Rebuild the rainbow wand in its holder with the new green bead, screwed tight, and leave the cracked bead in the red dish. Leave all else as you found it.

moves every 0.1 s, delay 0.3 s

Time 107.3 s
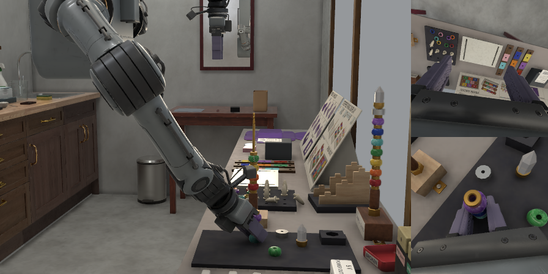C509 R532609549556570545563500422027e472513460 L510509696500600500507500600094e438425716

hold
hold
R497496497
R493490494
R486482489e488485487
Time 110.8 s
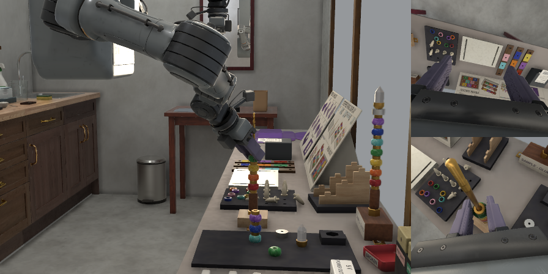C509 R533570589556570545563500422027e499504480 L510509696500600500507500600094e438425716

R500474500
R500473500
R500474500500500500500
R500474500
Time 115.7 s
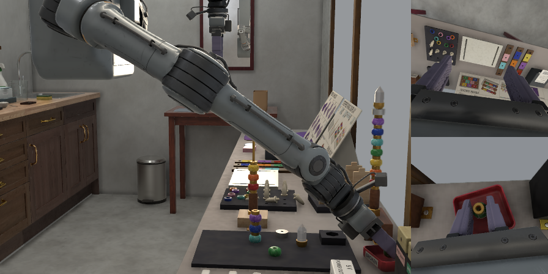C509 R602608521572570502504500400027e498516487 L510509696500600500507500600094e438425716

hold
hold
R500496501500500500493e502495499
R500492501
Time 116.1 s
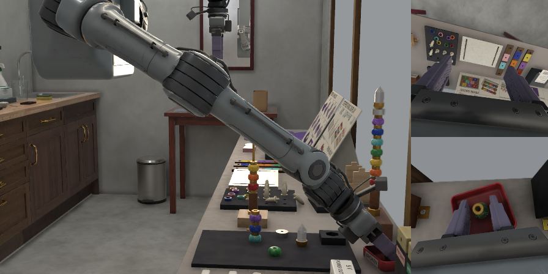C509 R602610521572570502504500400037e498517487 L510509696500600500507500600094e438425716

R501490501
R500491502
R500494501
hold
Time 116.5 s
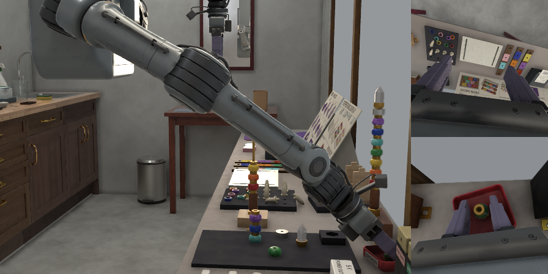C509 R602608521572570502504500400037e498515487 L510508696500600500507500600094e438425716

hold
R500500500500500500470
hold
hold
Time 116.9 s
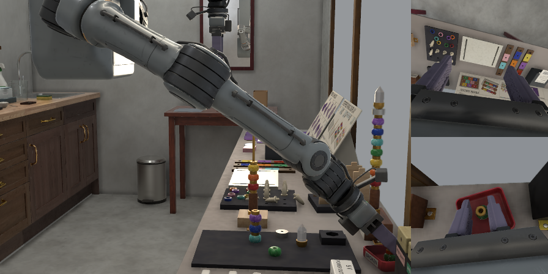C509 R602606522572570502504500400030e498514485 L510509696500600500507500600094e438425716

hold
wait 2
R500495500
R499489500
R496483500500499500500
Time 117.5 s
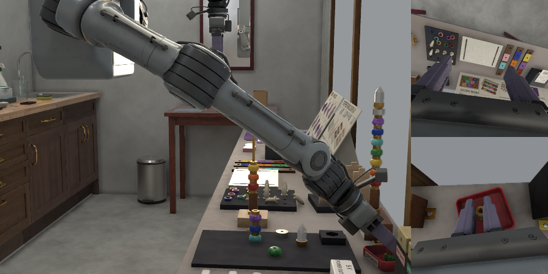C509 R602606522572570502504500400017e498514485 L510509696500600500507500600094e438425716

R491480501500497500500
R480483501500494500500
R468490501500491500500
R458497502500488500500
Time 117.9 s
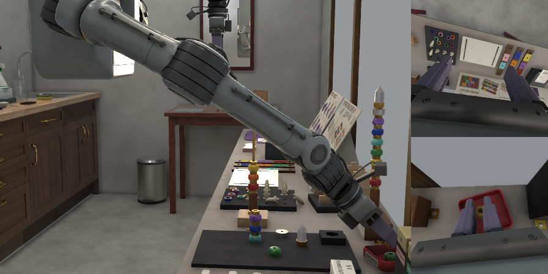C509 R601601522572570503504500400017e498512482 L510509696500600500507500600094e438425716

R453501503500486500500
R450504502501485500500
R449505502501485500500e473491476
R450504502500486500500
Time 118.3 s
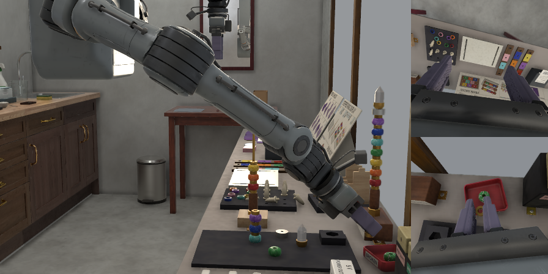C509 R588596522571570512517499401017e490506470 L510509696500600500507500600094e438425716

R450503503500486500500
R449504503500485501500
R451504502500486500500
R457504501501488500500
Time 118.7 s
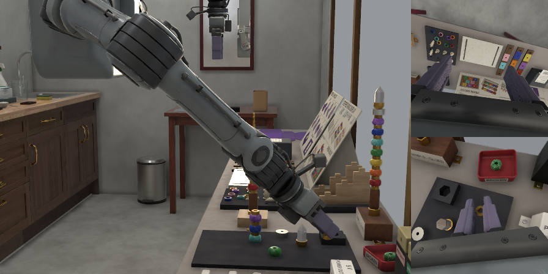C509 R565598523567569527538499408017e477503459 L510508696500600500507500600094e438425716

R464503501501490500500
R476501501500492500500
R486501501500495500500
R494501500
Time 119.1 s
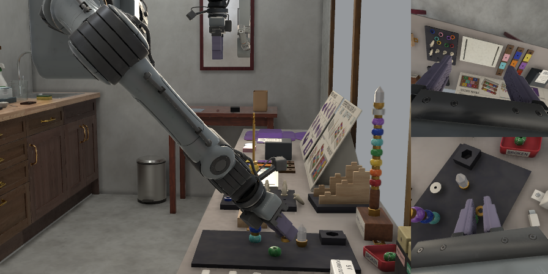C509 R544599524559570541557500418017e465500452 L510509696500600500507500600094e438425716

hold
R500500500
hold
hold
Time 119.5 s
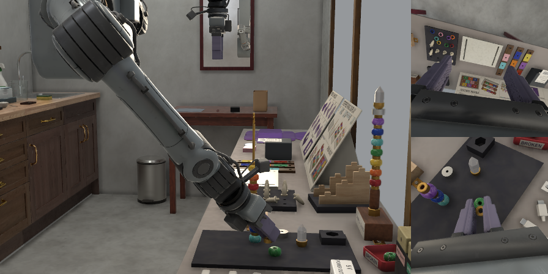C509 R536600524556569545563500422017e461499450 L510509696500600500507500600094e438425716

R503501503
R505502505
R508504508
R509506509
R508507507
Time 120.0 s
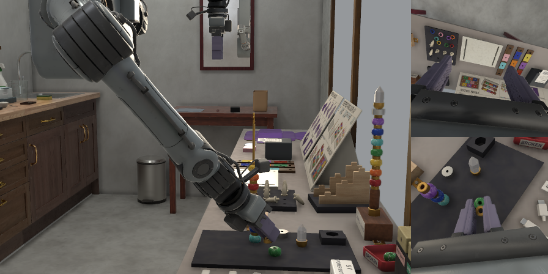C509 R537600524556569545563500422017e462500450 L510509696500600500507500600094e438425716

R505507504e510503505
R502506501
R501505500500500500525
hold
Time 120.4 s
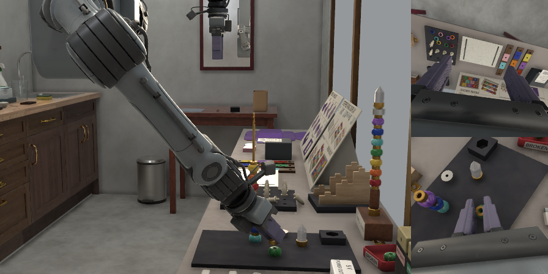C509 R540602528556569545563500422017e466502453 L510508696500600500507500600094e438425716

hold
hold
hold
R500501500
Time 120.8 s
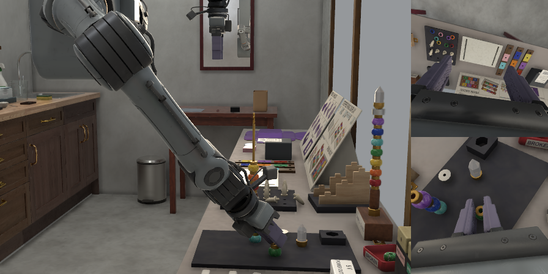C509 R541604528556569545563500422017e468503454 L510508696500600500507500600094e438425716

hold
hold
hold
R500504500
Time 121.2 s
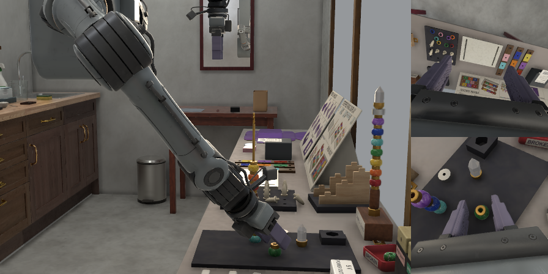C509 R540605528556570545563500422042e468503454 L510509696500600500507500600094e438425716

R500508500
R500509500
R500508500
R500506500
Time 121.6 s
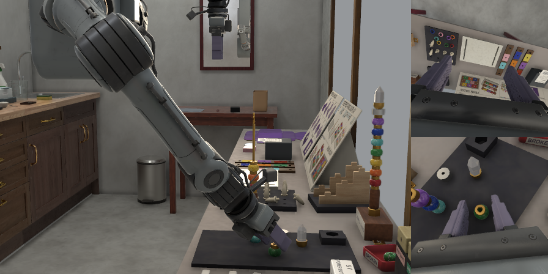C509 R540606528556570545563500422042e468503454 L510509696500600500507500600094e438425716

hold
hold
R500499500500500500460
R500500500500500500460
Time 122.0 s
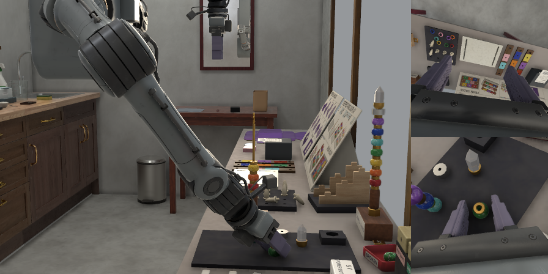C509 R540609528556570545563500422042e469506455 L510509696500600500507500600094e438425716

R500500500500500500460
R500500500
R500500500500500500469
hold
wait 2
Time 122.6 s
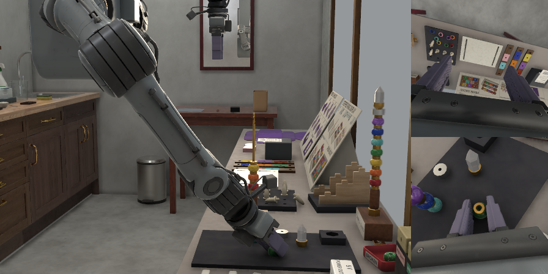C509 R540609528556570545563500422026e469506455 L510509696500600500507500600094e438425716

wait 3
R500494500502500500500
R500487500504500499500
R500480501503500499500
R500476503502500499500
R500474506
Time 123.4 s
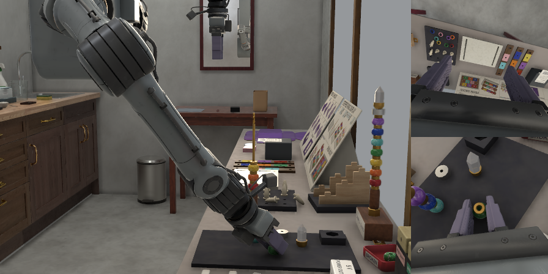C509 R540607528556568547563501422026e469505455 L510509696500600500507500600094e438425716

R499474508
R499474510
R499474511
R499474512
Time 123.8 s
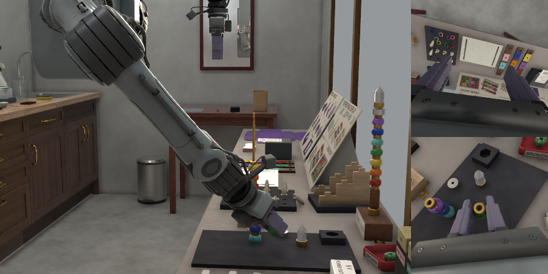C509 R540597530557567548563503422026e465501452 L510509696500600500507500600094e438425716

R499474513e501489498
R499474513
R499474513
R498475513
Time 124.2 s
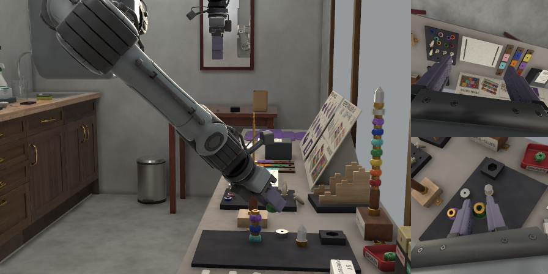C509 R540585535557566548563503422026e463497450 L510509696500600500507500600094e438425716

R499475513
R499474513
R499474514
R498474515
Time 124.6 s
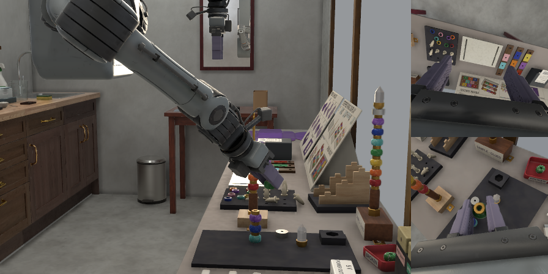C509 R539573541557567548563502422026e463492449 L510509696500600500507500600094e438425716

R498474517
R498474520
R498474523e519488507
R498474525
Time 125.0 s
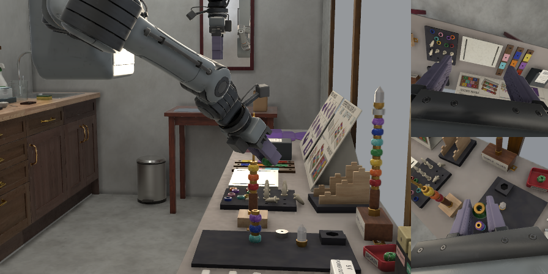C509 R538562547557567548563503422026e465489450 L510509696500600500507500600094e438425716

R497474529
R496475535
R496475540500500501500
R496476544499500501500e548476539
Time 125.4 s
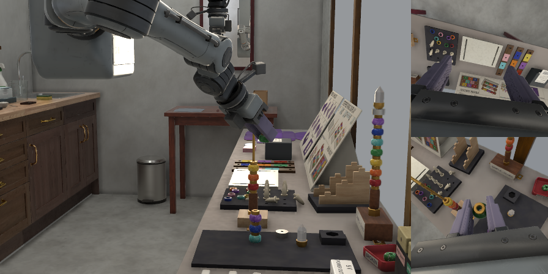C509 R537550558557567548563503422026e472485453 L510509696500600500507500600094e438425716

R496478545498500501500
R496483541497500501500
R496489534497500501500
R497497522
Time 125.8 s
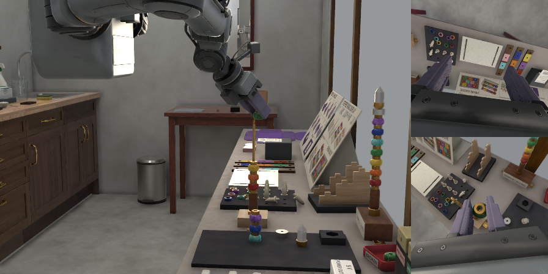C509 R535539576556567548563502423026e490477465 L510509696500600500507500600094e438425716

R498502511499500500500
R499503504
hold
hold
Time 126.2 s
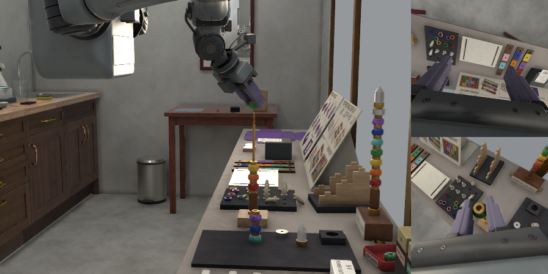C509 R533536589556570545563500423026e505469484 L510509696500600500507500600094e438425716

hold
R500504499
R500508498
R500511498
R500513499
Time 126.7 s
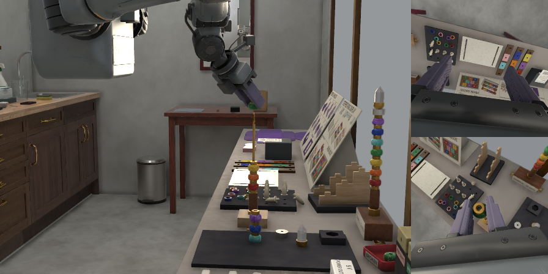C509 R533536589556570545563500423026e506469485 L510509696500600500507500600094e438425716

R500516500
R500518500
R499520500e500514498
R500523500e500514498
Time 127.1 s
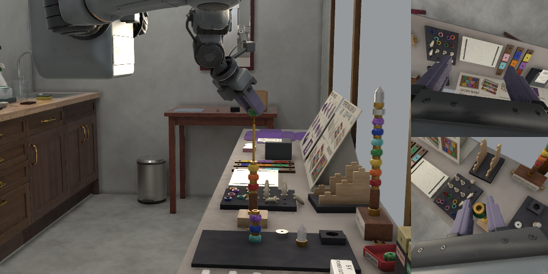C509 R533540589556570545563500423026e506473484 L510509696500600500507500600094e438425716

R500524500
R500524500
R500524500
R500524500
